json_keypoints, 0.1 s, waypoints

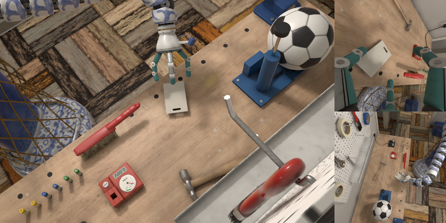R 864 -42 123, 15 -73 -67, -78 -51 38, 115, tips 0 -65 147, 57 33 147, -57 33 147. Camera 1002 -622 1055, -14 43 -89, 99 12 -9
{"arm": {"points": [846.0, 45.1, 203.7, 916.6, -8.1, 98.1, 811.9, -76.4, 148.7], "thumb": [0.0, -65.5, 146.6], "index": [56.5, 33.0, 146.7], "middle": [-56.5, 32.9, 146.7]}}

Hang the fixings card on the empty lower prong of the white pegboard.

{"arm": {"points": [845.8, 44.7, 184.5, 916.4, -7.4, 78.3, 812.2, -76.9, 129.1], "thumb": [0.0, -65.5, 146.5], "index": [56.8, 33.1, 146.7], "middle": [-56.8, 33.1, 146.6]}}
